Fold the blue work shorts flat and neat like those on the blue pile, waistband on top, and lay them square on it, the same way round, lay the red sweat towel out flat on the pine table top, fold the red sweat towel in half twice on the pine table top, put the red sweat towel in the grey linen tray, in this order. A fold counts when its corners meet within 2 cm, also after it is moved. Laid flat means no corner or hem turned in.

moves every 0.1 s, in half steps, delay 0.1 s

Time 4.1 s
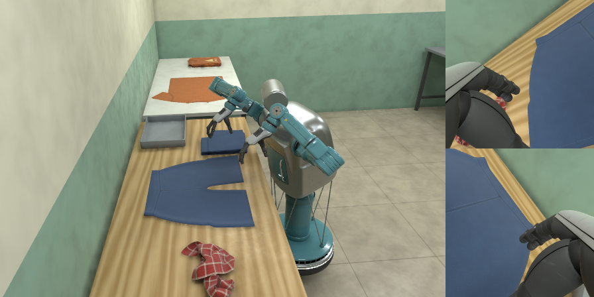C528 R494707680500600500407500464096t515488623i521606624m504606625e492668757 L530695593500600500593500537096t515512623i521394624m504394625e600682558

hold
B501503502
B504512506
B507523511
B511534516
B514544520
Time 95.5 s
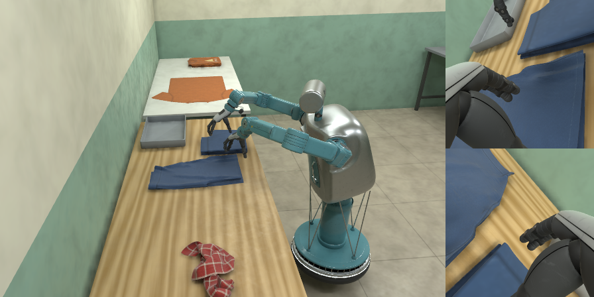C528 R491725720500600500402500479096t515488623i521606624m504606625e558699780 L511725659500600500578500437096t515512623i521394624m504394625e572672585

R467508454500506500500e473492454 L445510461500464500500
R467512454500506502500e475492454 L444512463498466500500
R469512454500506502500 L446514463498466500500
R469516456500504500500 L446516467500466500500
R469518456500504500500 L446518471500468502500e488502524
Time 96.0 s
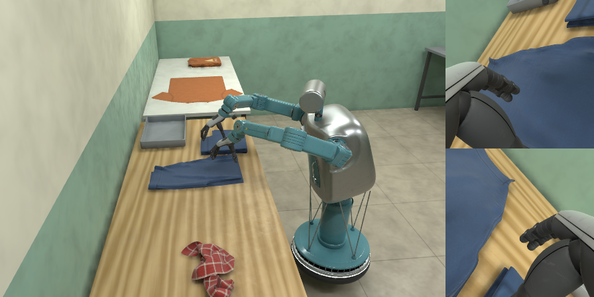C528 R482728708501600500401501485096t515488623i521606624m504606625e551698767 L496728649501600500594499466096t515512623i521394624m504394625e569672589

R471518460500506502500 L448518473500470502500e488500528
R473518462500506502500 L450516475500470502500e484506530
R474518464500504500500 L454518481500472500500
R476518464500504500500 L456518483498476500500
R478516468500504502500 L460514485498478502500
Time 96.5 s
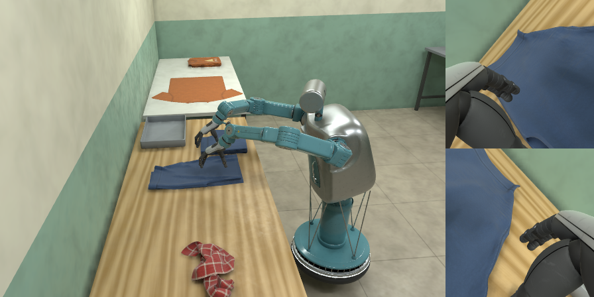C528 R475733697501600500401501489096t515488623i521606624m504606625e547699754 L483733643501600500600500492096t515512623i521394624m504394625e565675597

R480514472500504502500 L464514488500478502500
R482512476500504500500 L466512492500480500500
R484512478500504500500 L472512494500484500500e482530520
R490506486 L484506496e490518508
L494502498e496508502
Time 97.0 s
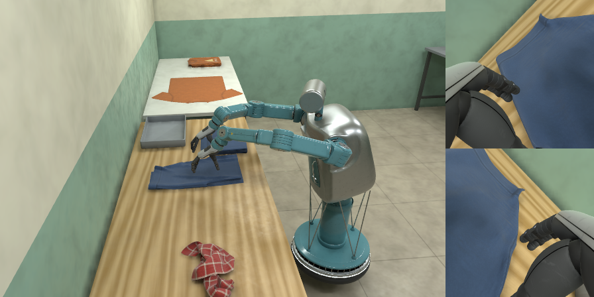C528 R471736691500600500400500493096t515488623i521606624m504606625e545700745 L475736640500600500600500507096t515512623i521394624m504394625e561681602

hold
hold
hold
hold
hold
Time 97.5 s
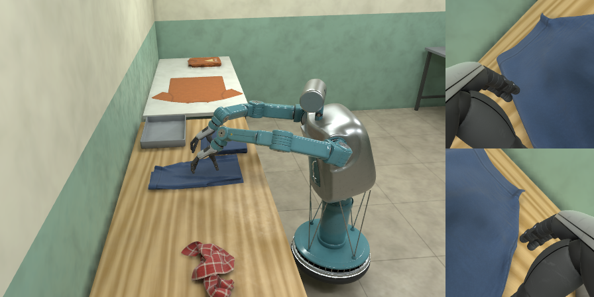C528 R471736691500600500400500493096t515488623i521606624m504606625e545700745 L475736641500600500600500507096t515512623i521394624m504394625e560681602

hold
hold
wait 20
R498510500 L498510502
R496520500 L496520504
R494528500 L494528504e488528500
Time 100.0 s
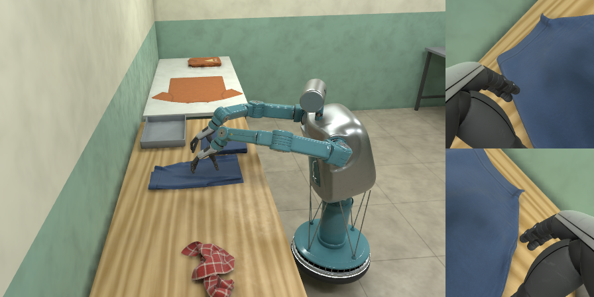C528 R470738691500600500400500493096t515488623i521606624m504606625e545701745 L474738641500600500600500507096t515512623i521394624m504394625e560682603

R494532498 L494530504e488526502
R494534498 L494534504e492520504
R494532500 L494532506
R496534500 L496532504
R498532500 L498532502
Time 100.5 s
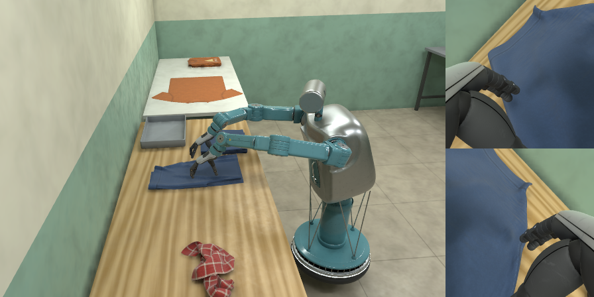C528 R469746691500600500400500493096t515488623i521606624m504606625e545706744 L473746642500600500600500507096t515512623i521394624m504394625e558688604

R500528500 L500530502
R500524500 L500526502
R500520500 L500522500
R500518500 L500516500
R500514500 L500512500e498512498
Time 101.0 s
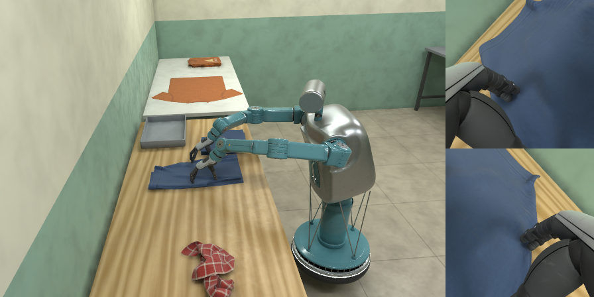C528 R469753691500600500400500493096t515488623i521606624m504606625e545709745 L473753642500600500600500507096t515512623i521394624m504394625e557691604

R500510500 L500512500e498516496
Le498512496
hold
hold
Ri500499500 Lt499498501m501500501
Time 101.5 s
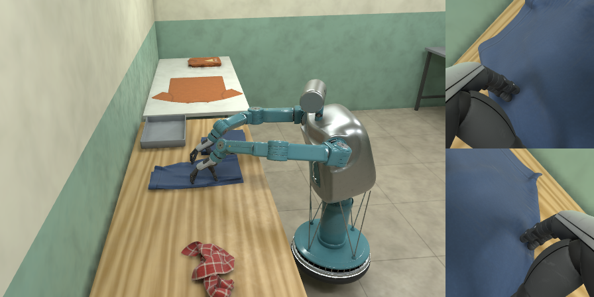C528 R469754691499600500400499493096t515488623i521606624m504606625e545710745 L473754643499600500600501507096t516514622i521394624m504394625e557693603

hold
Rt500505501i500496501m500498500 Lt499493502i500501500m501502500
Rt500509501i500490501m500494500 Lt500494502i500505501m500505500
Rt500509501 Lt500493502i500505501
Rt500508501i500493501m500494501 Lt500494501i500508501m500506501
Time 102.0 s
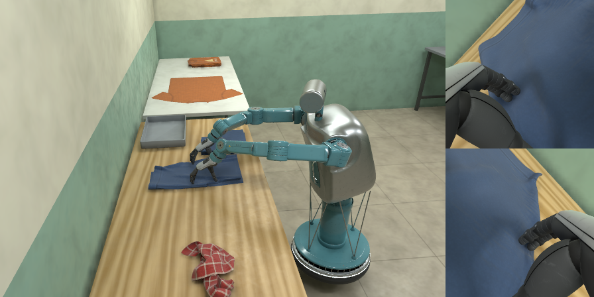C528 R469754691499600500400499493093t515493624i521598625m504603625e545710745 L472754642499600500600501507096t515511624i521397625m504395625e557693603

Rt500508501i500493501m500494501 Li500507501m500507501
Rt500507501i500493501m500494501 Lt500493500i500506500
Rt500507500m500495500 Lt500493500i500505500
Rt500506500i500495500m500495500 Lt500493501i500505500m500506500
Rt500506500m500495500 Lt500492500i500506500
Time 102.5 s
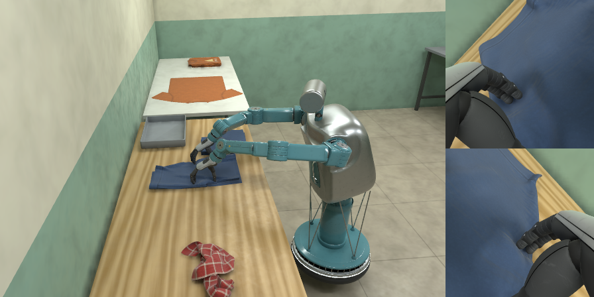C528 R469754691499600500400499493080t515500624i521592626m504598625e545710745 L472754643499600500600501507087t515504624i521405625m504399625e557693603

Rt500507500i500496500m500495500 Lt500492500i500506500m500506500
Ri500495500m500495500 Lt500492501i500507501m500506501
Rt500507500i500495500m500495500 Lt500492501i500507501m500506501
Rt500507500i500495500m500495500 Lt500492501m500506501
Ri500495500m500495500 Lt500494500i500504500
